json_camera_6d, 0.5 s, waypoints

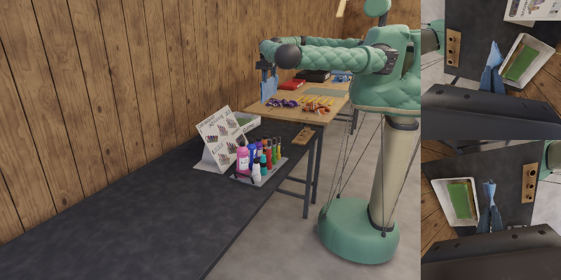R 440 -450 1951, 5 92 39, 87 16 -47, 5. L 350 -382 1803, 5 92 39, -87 -15 46, 4. Base. Camera 774, -5 -92 -39
{"right": {"position": [0.440, -0.450, 1.951], "rotation": [0.492, -0.361, 0.792, 0.869, 0.155, -0.470], "gripper": 0.005}, "left": {"position": [0.350, -0.382, 1.803], "rotation": [-0.483, 0.363, -0.797, -0.874, -0.151, 0.462], "gripper": 0.004}, "base": [0.000, 0.000, 0.000]}

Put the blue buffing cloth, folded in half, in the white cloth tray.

{"right": {"position": [0.439, -0.450, 1.950], "rotation": [0.491, -0.363, 0.792, 0.870, 0.155, -0.469], "gripper": 0.007}, "left": {"position": [0.349, -0.382, 1.802], "rotation": [-0.481, 0.365, -0.797, -0.876, -0.150, 0.459], "gripper": 0.000}, "base": [0.002, -0.037, 0.015]}
